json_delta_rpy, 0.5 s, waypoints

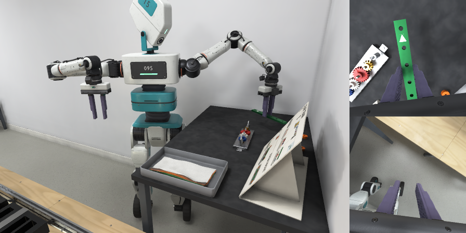R 382 -204 183, 0 -1 -100, 4 -100 1, 40. L 120 672 110, 0 1 -100, -48 88 1, 26. Base. Camera 1315 287 538, -93 -12 -35, -11 99 -3

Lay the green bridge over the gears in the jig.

{"right": {"position": {"x": 0.2, "y": -0.1, "z": -0.1}}, "left": {"position": {"x": 64.1, "y": -87.5, "z": -0.4}, "rotation": {"roll": -0.3, "pitch": -0.4, "yaw": -35.1}, "grip": 0.00}}
